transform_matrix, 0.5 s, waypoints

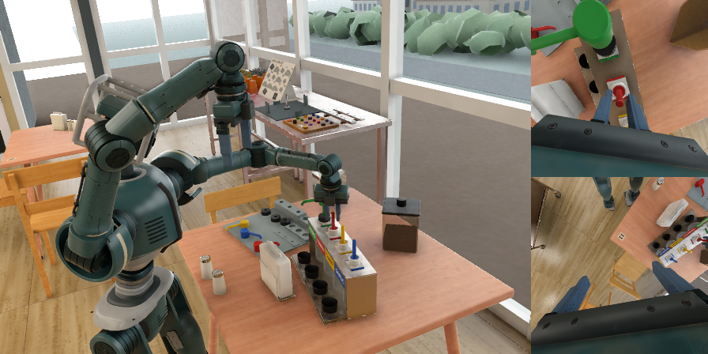R 406 -93 1466, 0 0 -100, 0 100 0, 110. L 524 399 1051, -1 17 -99, 100 0 -1, 25. Base. Camera 788 -996 1804, -31 87 -38, 95 30 -8
right matrix: -1.000 0.000 0.000 0.406 0.000 1.000 0.000 -0.093 0.000 0.000 -1.000 1.466; gripper: 0.110
left matrix: -0.001 1.000 -0.008 0.524 0.985 0.002 0.170 0.399 0.170 -0.007 -0.985 1.051; gripper: 0.025
base: 0.000 0.000 0.000

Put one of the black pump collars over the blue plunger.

right matrix: -1.000 0.000 0.001 0.406 0.000 1.000 0.000 -0.094 -0.001 0.000 -1.000 1.466
left matrix: -0.001 1.000 -0.004 0.523 0.986 0.002 0.169 0.399 0.169 -0.004 -0.986 1.071; gripper: 0.026
